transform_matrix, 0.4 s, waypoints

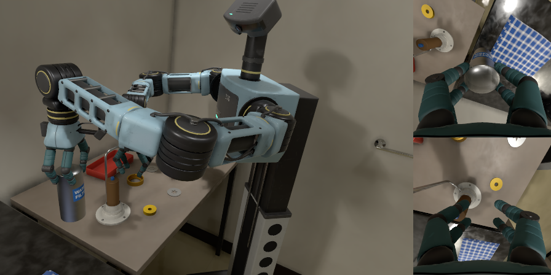R 402 -6 181, 0 0 -100, -92 38 0, 41, tips 19 -29 131, 19 29 131, -19 29 131, -19 -29 131. L 546 192 294, 0 0 -100, 23 97 0, 38, tips 19 27 130, 19 -28 131, -19 -28 131, -19 27 131. Base. Camera 392 790 664, -25 -88 -40, -97 22 12
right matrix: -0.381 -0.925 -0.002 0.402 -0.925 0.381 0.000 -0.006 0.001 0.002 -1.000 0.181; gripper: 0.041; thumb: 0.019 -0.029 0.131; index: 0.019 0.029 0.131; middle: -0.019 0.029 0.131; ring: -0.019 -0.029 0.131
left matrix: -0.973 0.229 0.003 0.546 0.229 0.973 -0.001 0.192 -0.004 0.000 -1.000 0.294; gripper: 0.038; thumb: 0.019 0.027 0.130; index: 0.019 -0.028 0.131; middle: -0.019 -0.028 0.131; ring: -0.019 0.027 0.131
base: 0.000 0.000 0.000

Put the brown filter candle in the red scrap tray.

right matrix: -0.381 -0.924 0.000 0.465 -0.924 0.381 -0.001 -0.005 0.001 0.000 -1.000 0.169; thumb: 0.019 -0.029 0.132; index: 0.019 0.028 0.131; middle: -0.019 0.028 0.131
left matrix: -0.973 0.229 0.003 0.546 0.229 0.973 -0.002 0.192 -0.004 -0.001 -1.000 0.294; gripper: 0.023; thumb: 0.017 -0.011 0.112; index: 0.022 0.027 0.090; middle: -0.016 0.026 0.089; ring: -0.016 -0.027 0.088
